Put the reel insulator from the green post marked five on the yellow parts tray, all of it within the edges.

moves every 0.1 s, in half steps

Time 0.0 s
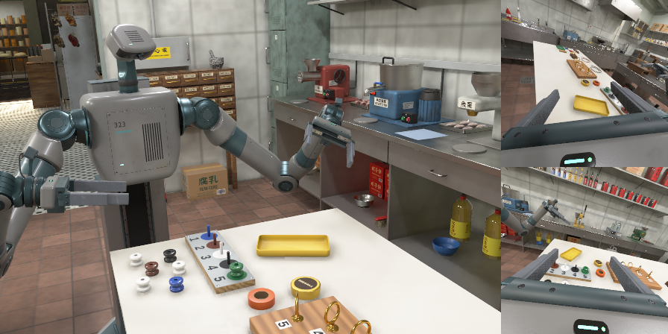C517 R426591508595515526528489405128e322642534 L556597589481526405410457506128e532645692

R497498501 L497498501
R497494501 L497494501
R497482501e503484499 L497482501e501482498
R497466501e502466501 L497464501e501466498
R496448503e501450498 L498446504e503450499
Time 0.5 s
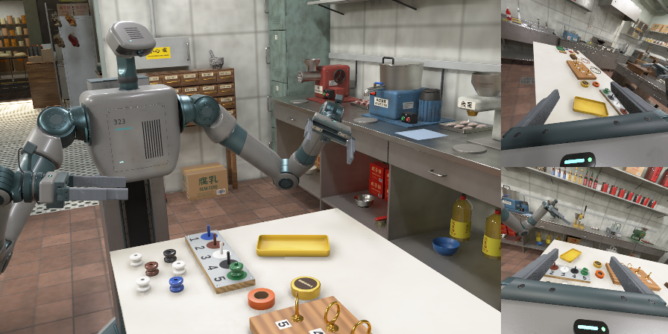C517 R426587508595515526528489405128e322639534 L556593589481526405410457506128e532642692

R496440503e503444495 L498438504e505444498
R498438504e503444495 L497438501e507444499
R499444502e502448496 L497444501e503448499
R499448502e501450498 L497448501e501450498
R497450501e502452501 L497450501e501452498
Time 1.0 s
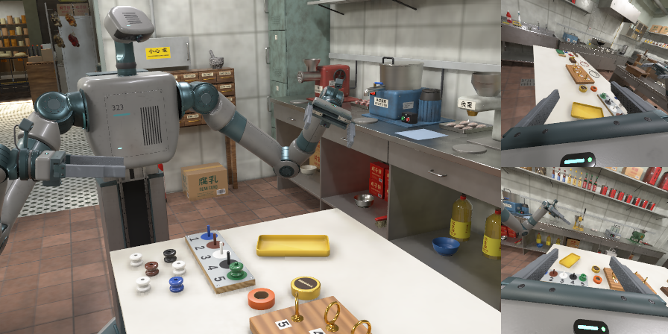C517 R426574508595515526528489405128e322627533 L556581589481526405410457506128e533630692

R497450501e502452501 L497450501e501452498
R497452501e502452501 L497452501e498452499
R497460501e502456505 L499458502e494456499
R497474501e501470507 L498472504e494470499
L496488503
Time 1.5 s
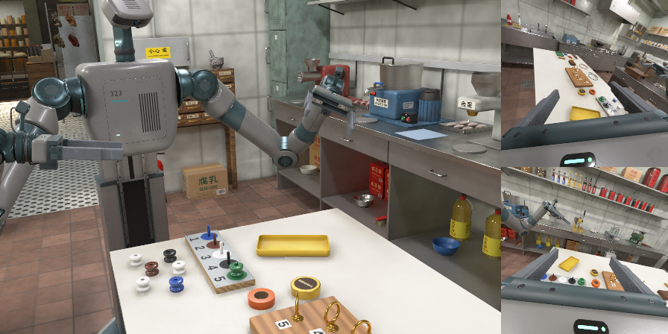C517 R426566508595515526528489405128e322617534 L557572589481526405410457506128e532620692

hold
hold
hold
hold
L488500494501500498500
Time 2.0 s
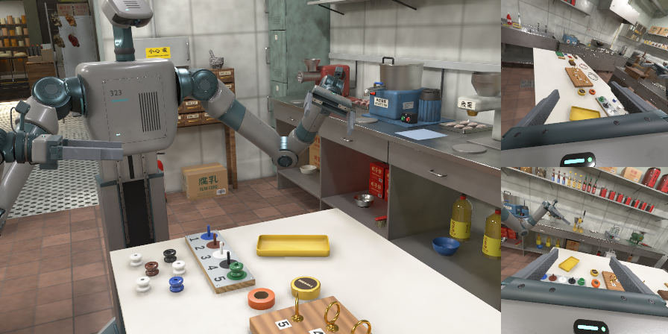C517 R426566508595515526528489405128e322617534 L556572589481526405410457506128e531620692

L475504483502500496500
L453516464505500491500
L432528449506500488500
L416538436511500483500
L406546429513502480500
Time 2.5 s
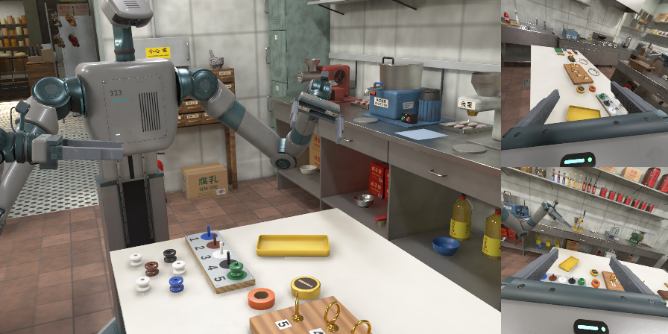C517 R426566508595515526528489405128e322617534 L546577580483531407407463505128e531622690

L406550426514502478500e510502464
L406554426516504477500e513500453
L408558425517504475500
L408560425517504475493
L410562426519506476500
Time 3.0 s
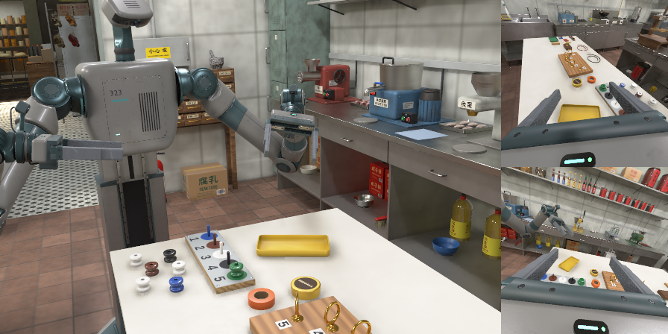C517 R426566508595515526528489405128e322617534 L523592561489547412402482503121e533622680

L412564427518506478486
L414566426517506480500
L414570426516506481484
L419572426516506481500
L422574425515506485484
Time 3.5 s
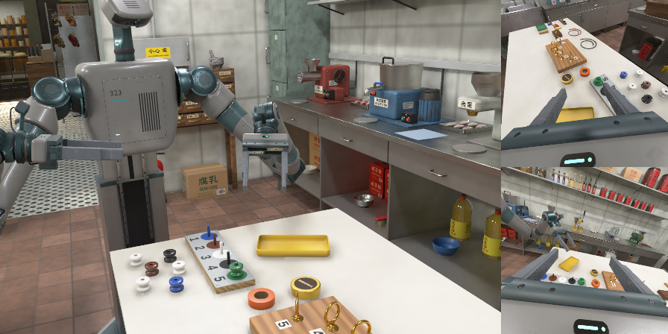C517 R426566508595515526528489405128e322617534 L506606546493559419400495506091e531625658

R498498504 L426576425512506490500
L429580425507504495488
L436582424
L444582426501500498497
L460576434
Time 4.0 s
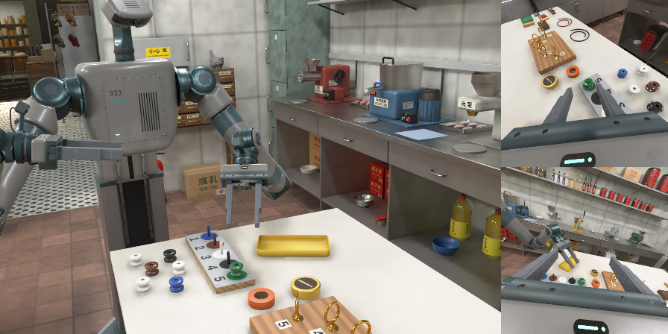C517 R426566508595515526528489405128e322617534 L490626527494564423400500508060e518634643

L471568447
L485550463
L493534478
L498516490
hold
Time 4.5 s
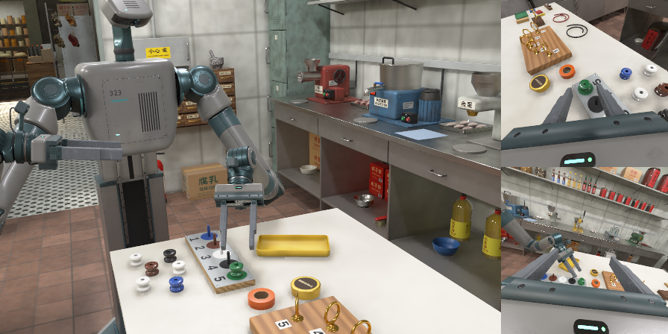C517 R426566508595515526528489405128e322617534 L487636520494564423400500508060e511637640

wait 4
L503496504
hold
hold
L501496503
hold
hold
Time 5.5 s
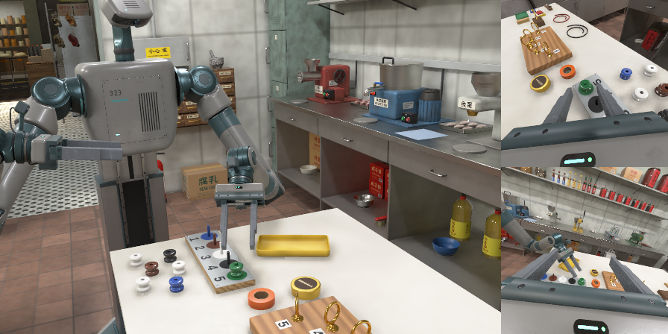C517 R426566508595515526528489405128e322617534 L488635520494564423400500508060e511637640

hold
L498506495
L497514485
L496528469
L495538457
L496540455
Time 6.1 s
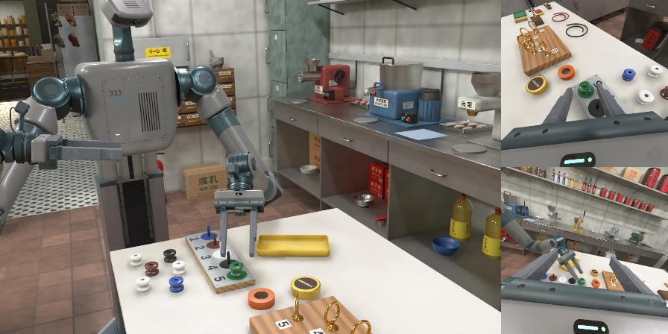C517 R426566508595515526528489405128e322617534 L487640515494564423400500508060e509638638

L494534463
L498522474
L499512484
L499504493
hold
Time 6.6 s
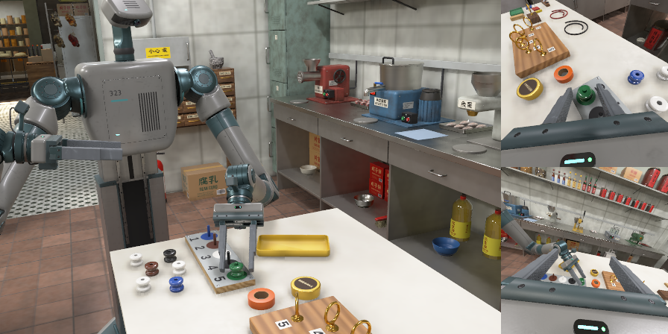C517 R426566508595515526528489405128e322617534 L486645508494564423400500508060e507639635

hold
L499498502500500500460
hold
hold
L501498503
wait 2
L501492503
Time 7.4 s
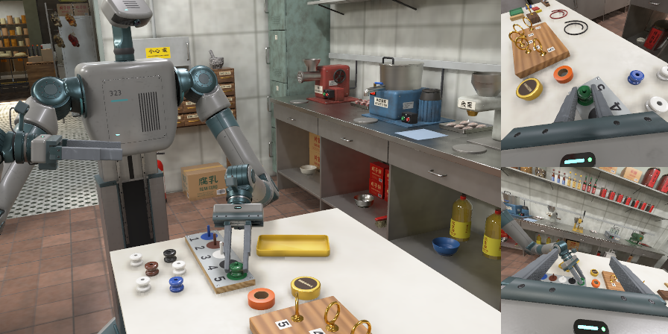C517 R426566508595515526528489405128e322617534 L486645508494564423400500508034e506639635

L499484502
L499470502
L499462502e500494482
L501452503
L502448505
